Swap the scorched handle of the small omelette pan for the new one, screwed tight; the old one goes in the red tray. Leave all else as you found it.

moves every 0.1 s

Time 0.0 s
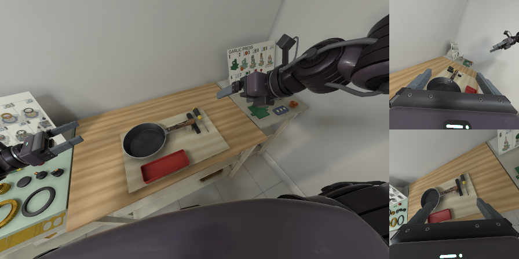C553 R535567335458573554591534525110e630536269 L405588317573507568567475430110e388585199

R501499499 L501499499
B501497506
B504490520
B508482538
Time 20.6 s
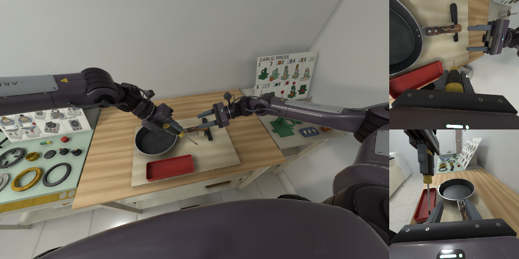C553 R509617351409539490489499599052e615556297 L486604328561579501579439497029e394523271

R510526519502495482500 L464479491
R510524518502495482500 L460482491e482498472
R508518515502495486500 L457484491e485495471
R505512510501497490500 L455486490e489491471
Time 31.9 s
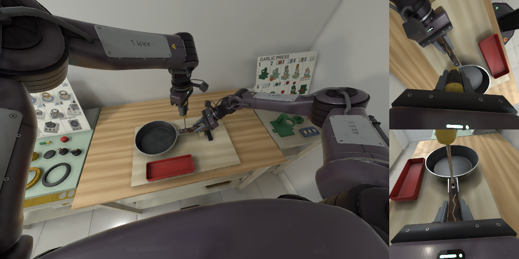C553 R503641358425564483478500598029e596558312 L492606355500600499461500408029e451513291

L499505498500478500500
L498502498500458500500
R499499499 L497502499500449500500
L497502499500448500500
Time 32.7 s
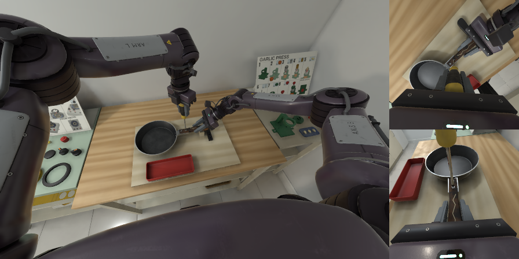C553 R503641358425564483478500598029e596558312 L491607355502600500580499439029e446522295

L498501498500448501500e504502501
L498501498500448501500e505503501
L498501498500448501500e505503501
L498501498500448501500e505501500
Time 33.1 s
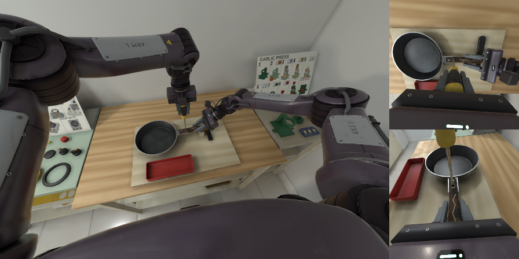C553 R503641358425564483478500598029e596558312 L491607355501600501597499524029e446522295

L498501498500448501500e506500500
L499501498500448501500e506503501
L499501498500448501500e506503501
L499501498500448500500e506500500
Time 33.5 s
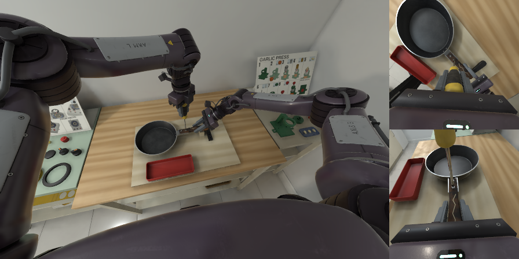C553 R503641358425564483478500598029e596558312 L491607355500600501551499586029e447522295

L498501498500448500500e507501501
L499501498500448500500e506503501
L499501498500448501500e507505502
L499501498500448501500e507503501
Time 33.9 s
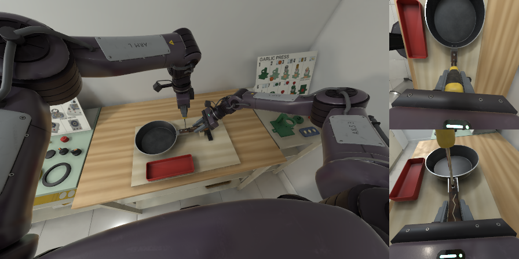C553 R503641358425564483478500598029e596558312 L492607355500600500475499597029e447522295

L499501498500448500500e506501501
L498501498500448500500e505502501
L499501498500448500500e506502501
L499501498500448501500e506503501
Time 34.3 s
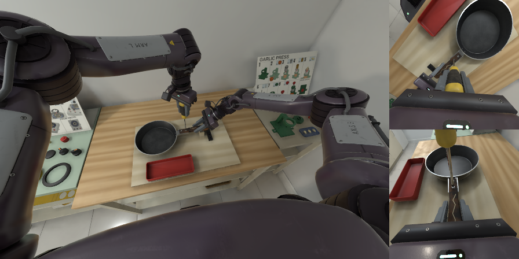C553 R503641358425564483478500598029e596558312 L492607355500600500419500558029e448521295

L499501498500448501500
L499501499500451500500e504506502
L498501499500470500500
hold
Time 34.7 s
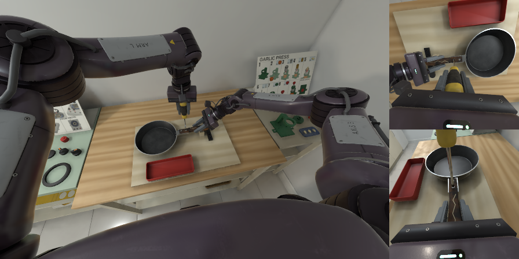C553 R503641358425564483478500598029e596558312 L492607355500600499400500496029e448522296

hold
hold
L498497498
L498494498500503500500
L498494498500521500500
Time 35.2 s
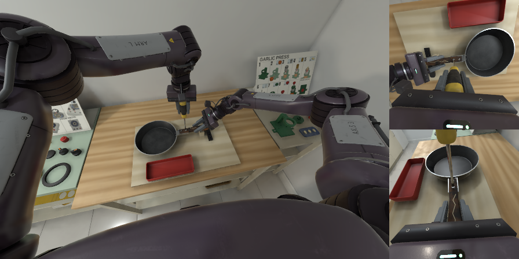C553 R503641358425564483478500598029e596558312 L491606355500600499400500502029e448522295

L500497498501542500500e509489496
L500499498501551500500
L499499497500551500500
L498499498500551500500
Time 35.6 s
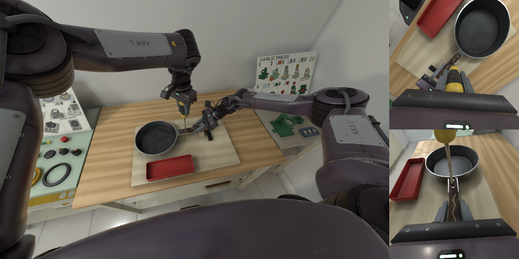C553 R503641358425564483478500598029e596558312 L492606355500600500422500563029e450517293

L498499499501552500500
L499499498501552500500e505496498
L499499498500551500500e503502501
L499499498500551500500e502504502
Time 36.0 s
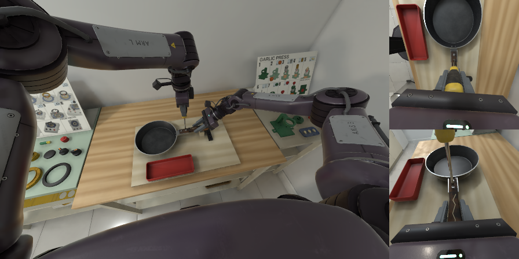C553 R503641358425564483478500598029e596558312 L491606355500600500499500600029e451514292

L499499498500552500500e502502501
L499499498500552500500e503501500
L499499499501552500500e503502501
L499499499501552500500e501503502
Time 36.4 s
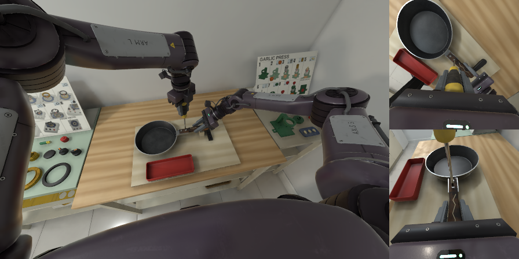C553 R503641358425564483478500598029e596558312 L491606355500600501571499570029e450513291

L498499499500551500500e502503502
L499499499500551500500e503501500
L499499498500552500500e503502501
L499499498500552500500e503502501
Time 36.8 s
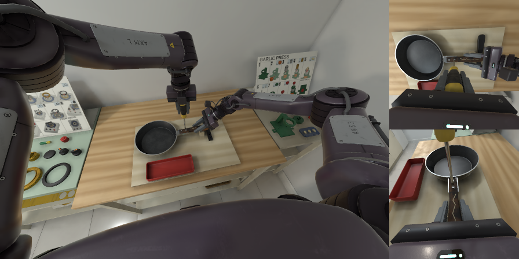C553 R503641358425564483478500598029e596558312 L491606355500600501600500499029e450513291

L499499499500552500500e503503501
L500499499501552500500e503504502
L500499499501552500500e503502501
L499499498500552500500e504503502
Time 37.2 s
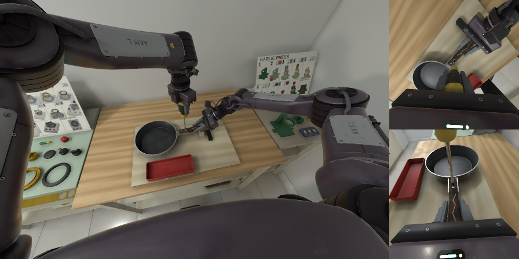C553 R503641358425564483478500598029e596558312 L491606355501600501569500428029e450513291

L499499498500552500500e503504502
L499499499500551500500e504503501
L499499499500551500500e505503501
L500499498500552500500e505504502
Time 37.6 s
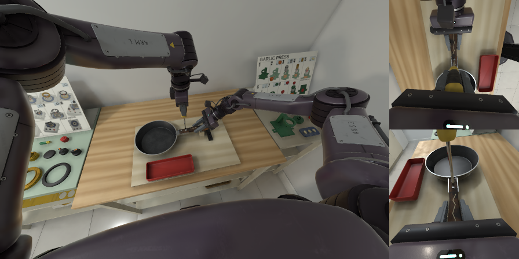C553 R503641358425564483478500598029e596558312 L491605356501600500508500400029e451513291

L500500498500548500500e504504502
L499503498500530500500
L499506498500507500500
L499504498500480500500
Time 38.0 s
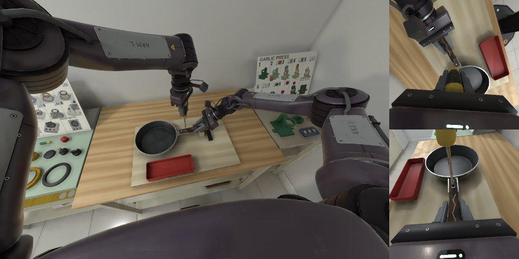C553 R503641358425564483478500598029e596558312 L492607355501600499468500405029e451514292

L498502499500458500500
L498501499500449500500
L498501499500447500500
L498501498500447500500
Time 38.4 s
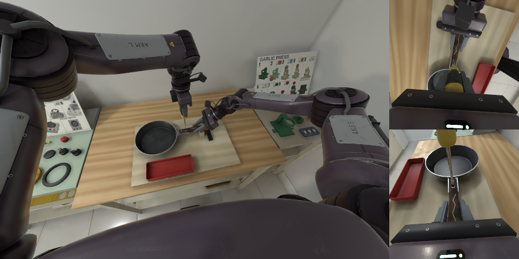C553 R503641358425564483478500598029e596558312 L492607355501600500541499409029e448519294

L498501498500448500500
L498500498500448500500e500507503
L498501498500447500500e501501500
L498501498500447500500e502502501
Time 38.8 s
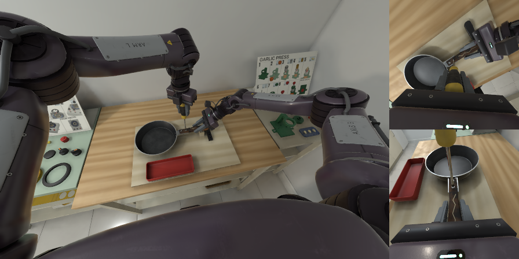C553 R503641358425564483478500598029e596558312 L491607355501600500594499466029e446521295

L498501498500448501500e504503501
L498501498500448501500e505503501
L498501498500448501500e505502500
L498501498500448500500e505502501
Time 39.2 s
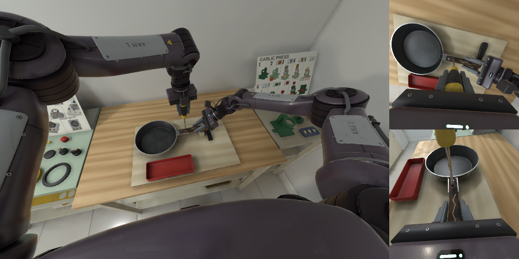C553 R503641358425564483479500598029e596558312 L491607355501600501591499542029e446521295

L498501498500448501500e505503501
L499501498500447501500e507502501
L499501498500447501500e507501500
L499501498500448500500e506502501
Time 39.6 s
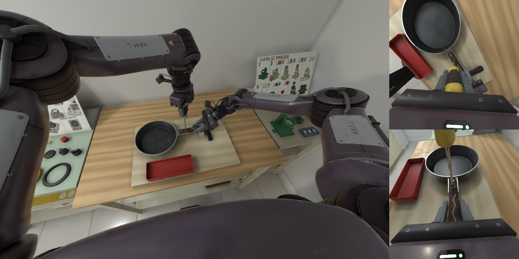C553 R503641358425564483478500598029e596558312 L491607355500600501542499591029e447521295

L498501498500448500500e505504502
L499501498500448500500e506502501
L499501498500448500500e507502501
L499501498500448500500e506504502
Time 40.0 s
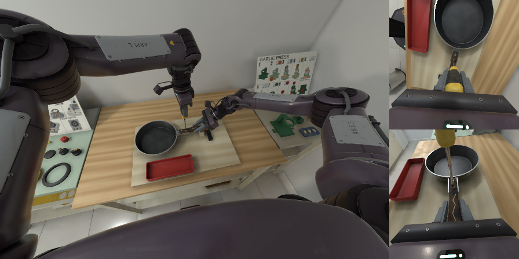C553 R503641358425564483478500598029e596558312 L492607355500600500456499590029e448521295

L499501498500448500500e505504502
L499501499500448500500e506503501
L499501499500447500500e506503501
L499501499500448500500
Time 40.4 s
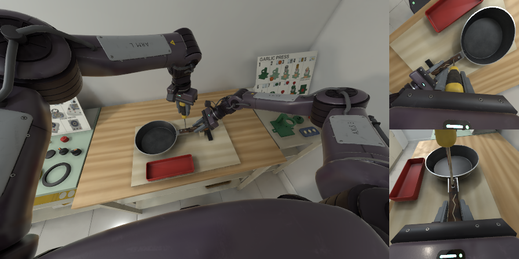C553 R503641358425564483478500598029e596558312 L492607355500600500409500541029e448521295

L499501499500452500500e502509504
L498501499500470500500
L499501498500489500500
hold
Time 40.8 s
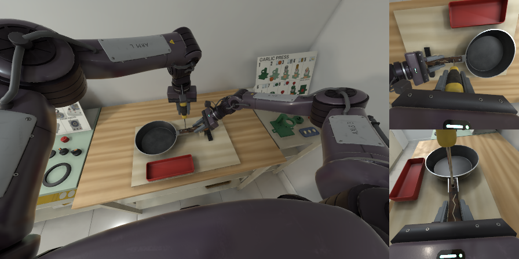C553 R503641358425564483478500598029e596558312 L492607355500600499400500495029e448523296

hold
L499497498
L499494498500504500500
L499495498500522500500e506492496
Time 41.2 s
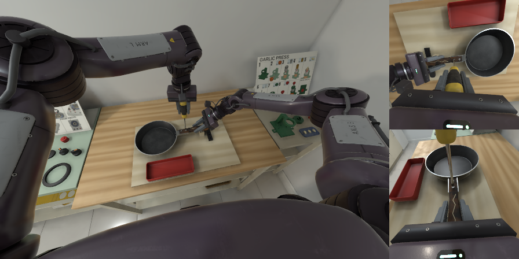C553 R503641358425564483478500598029e596558312 L492606355500600499400500502029e448523295

L499497498501542500500e507488495
L499498498501550500500
L498499498500551500500
L498499498500552500500e509489494
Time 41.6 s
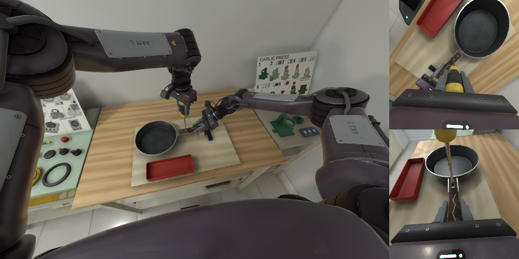C553 R503641358425564483478500598029e596558312 L491606355500600500429500570029e450517293

L499499498500552500500
L499499498501551500500e504497499
L499499498501551500500e500503502
L498499498500552500500e501504502
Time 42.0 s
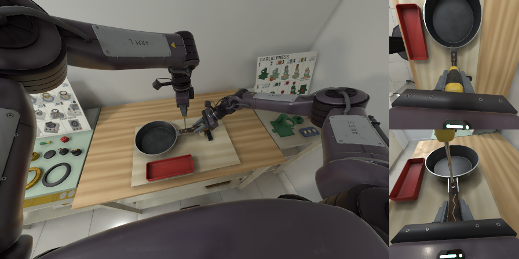C553 R503641358425564483478500598029e596558312 L491606355499600501500499600029e450514292

L498499498500552500500e503503502
L499499499500551500500
L499500499500552500500e503502501
L499499498501552500500e501504502
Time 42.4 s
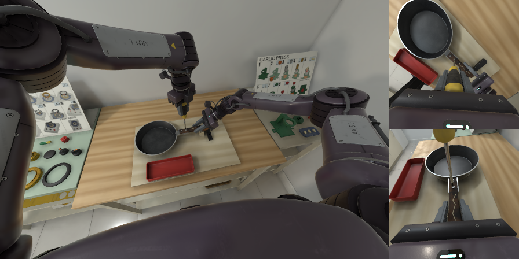C553 R503641358425564483478500598029e596558312 L491606355500600501571500570029e451513291

L498499499501551500500e501502501
L499499498500552500500e503502501
L499499499500552500500e503503502
L499499499500552500500e503503501
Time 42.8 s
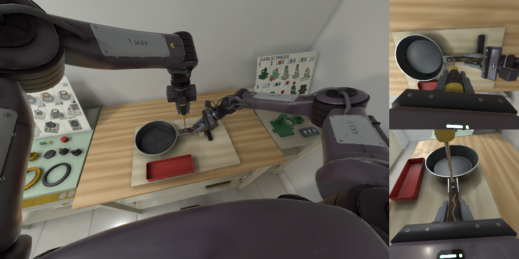C553 R503641358425564483478500598029e596558312 L491606355500600501600500499029e450513291

L499499499500552500500e503503501
L500499499500552500500e503502501
L500499499500552500500e504502501
L499499498500552500500e502504502
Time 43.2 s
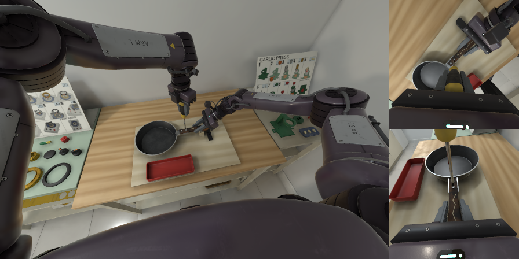C553 R503641358425564483478500598029e596558312 L491606355500600500576500435029e451513291

L499499498500552500500e502505502
L499499499500551500500e503503501
L499499498500551500500e504503501
L500499498500552500500e503505502
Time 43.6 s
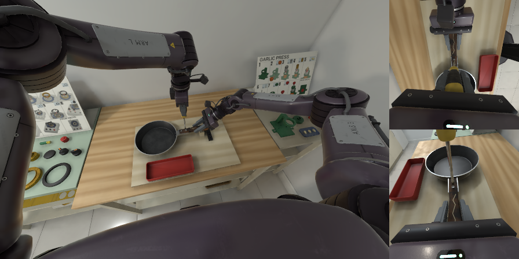C553 R503641358425564483478500598029e596558312 L491606355500600500508500400029e451513291

L500500498500548500500
L499503499500530500500
L499505498500507500500
L499504498500480499500
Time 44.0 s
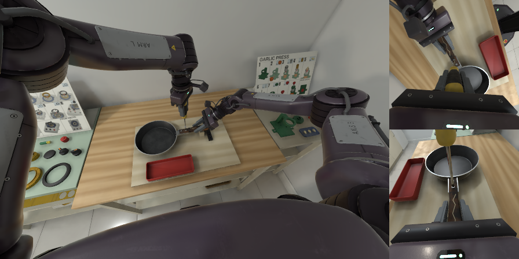C553 R503641358425564483478500598029e596558312 L492607355501600499464500407029e452513291

L498502499500458500500
L498502499500449500500
L498501499500447500500
L498501498500447500500
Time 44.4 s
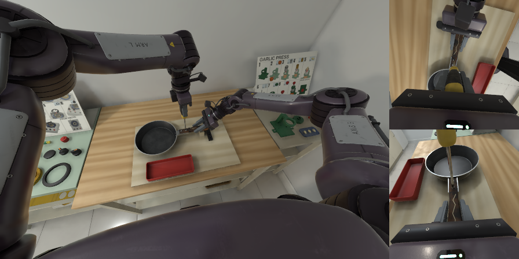C553 R503641358425564483478500598029e596558312 L492607356501600500532499405029e449518294

L498501498500447500500
L498501498500447500500e499510504
L498501498500447500500e501505502
L498501498500448501500e501503500
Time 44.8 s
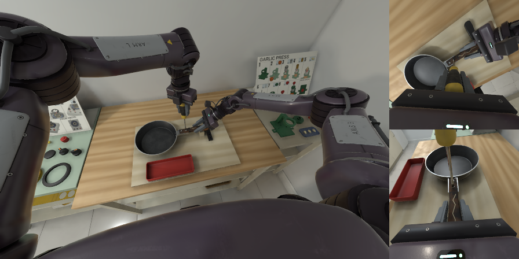C553 R503641358425564483478500598029e596558312 L491607355501600500590499457029e447522295

L498501498500448501500e503502500
L498501498500447501500e504501500
L498501498500447501500e505503501
L498501498500447501500e505503501
